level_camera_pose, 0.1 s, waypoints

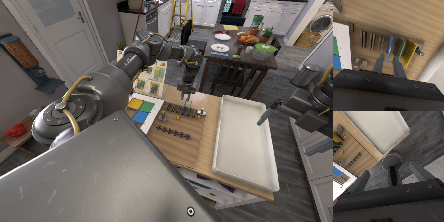R 319 309 176, 0 100 0, 67 0 -74, 110. L 122 588 600, 0 100 0, 94 0 -34, 26. Base. Head 48 50. Camera 1614, 0 77 64, 100 0 0
R580577294500600500567500426110 L531647400500600500594500466026 B500500500 E500500

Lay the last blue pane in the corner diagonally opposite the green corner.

L531650400499600500594501466026 E499500
